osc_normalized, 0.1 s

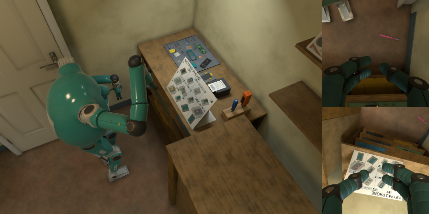R 375 -255 1249, 30 2 -95, -23 97 -6, 22, tips 0 -20 145, 12 19 146, -12 19 147. L 292 309 589, -3 1 -100, 17 99 0, 13, tips 0 16 145, 12 -15 146, -12 -15 147. Base. Camera 32 -1052 2275, 26 52 -82, 88 -48 -3

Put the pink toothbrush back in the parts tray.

[0.000, 0.000, 0.000, 0.000, 0.000, 0.000, 0.65, 0.000, 0.000, 0.000, 0.000, 0.000, 0.000, 0.000, 0.000, 0.000, 0.000, 0.000, 0.000, 0.000, 0.000, 0.000, 0.78, 0.000, 0.000, 0.000, 0.000, 0.000, 0.000, 0.000, 0.000, 0.000, -0.015, -0.004, -0.021]
